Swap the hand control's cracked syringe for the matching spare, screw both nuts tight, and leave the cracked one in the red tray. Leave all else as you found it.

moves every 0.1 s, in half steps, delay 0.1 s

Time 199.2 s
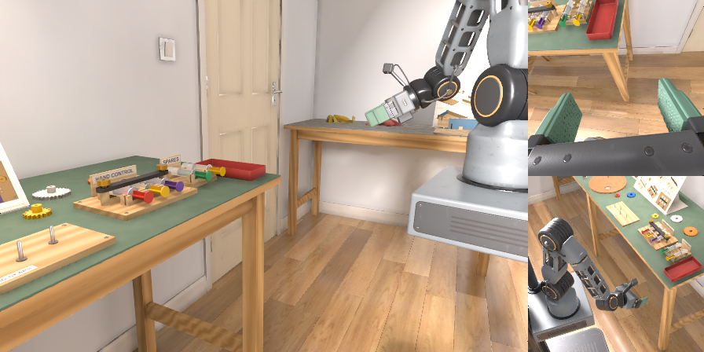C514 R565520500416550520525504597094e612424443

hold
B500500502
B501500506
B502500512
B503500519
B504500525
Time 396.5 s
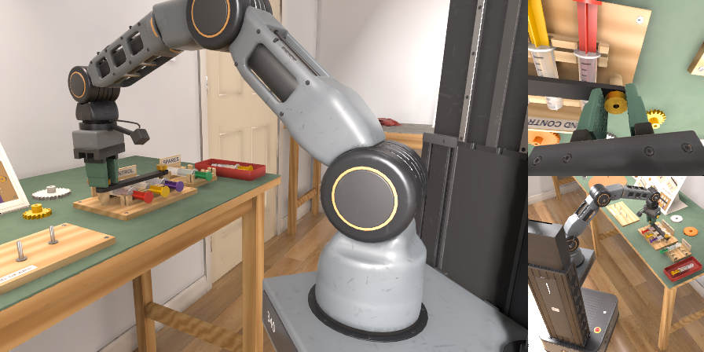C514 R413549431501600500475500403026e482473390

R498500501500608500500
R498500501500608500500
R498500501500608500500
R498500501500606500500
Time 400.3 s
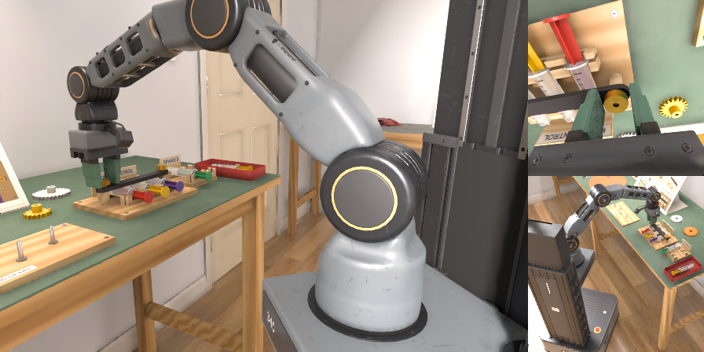C514 R412549431501600500470500404034e482474390

R500500500500386500500
R500500500500386500500
R500500500500394500500
R500500500500434500500
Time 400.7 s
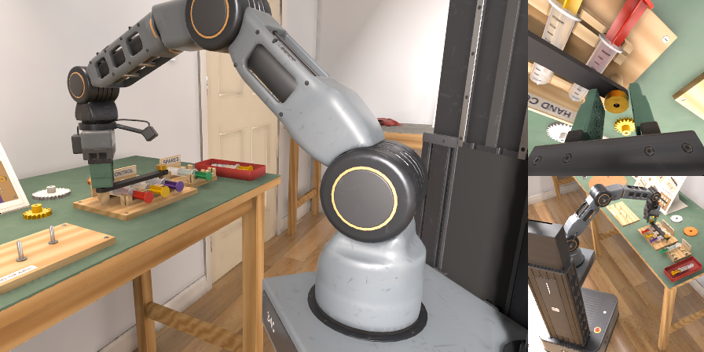C514 R412549431501600500542499409034e482474390

R500498500500476500500
hold
R500500500500500500483
hold
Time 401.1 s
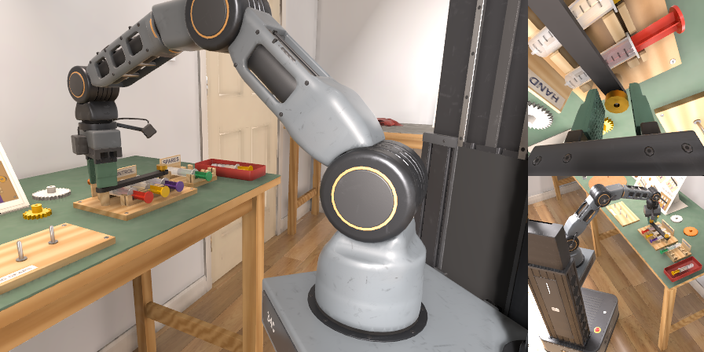C514 R412549431501600499567499426034e482474390

hold
hold
hold
hold
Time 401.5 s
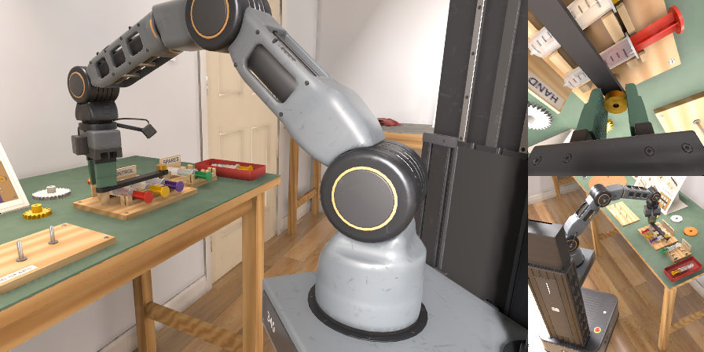C514 R413549431501600499567499426025e482474390

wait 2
R499500502500544500500
R499500502500588500500
R499500502500604500500
R498500501500606500500
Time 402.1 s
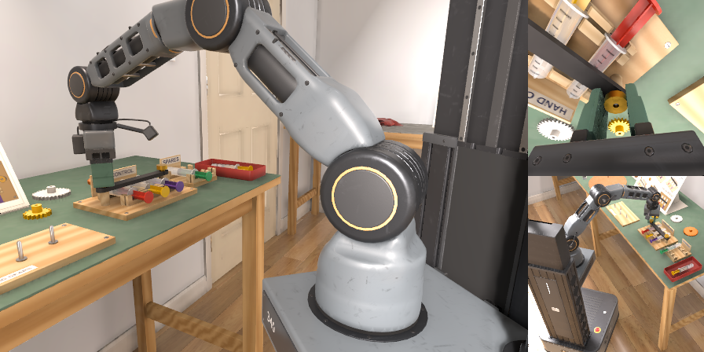C514 R413549431501600499533499406025e482474390

R498500501500606500500
R498500501500606500500
R499500502500608500500
R499500502500606500500
